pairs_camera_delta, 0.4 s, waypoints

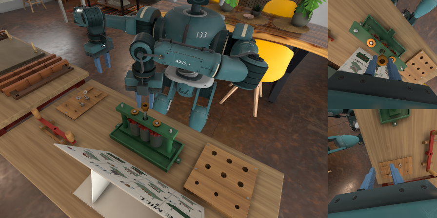R -266 -185 788, -5 70 71, -52 59 -62, 41. L -65 -17 618, -5 70 71, 100 8 -1, 29. Base. Camera 1475, 5 -70 -72

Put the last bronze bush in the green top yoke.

R: position x=+0 y=+0 z=+0 rotation rx=+0.4 ry=+0.0 rz=+0.1 | L: position x=-2 y=+1 z=+1 rotation rx=-0.1 ry=+0.0 rz=+0.0 grip=-28 | base forward=+0 left=+0 turn_left=+0.0
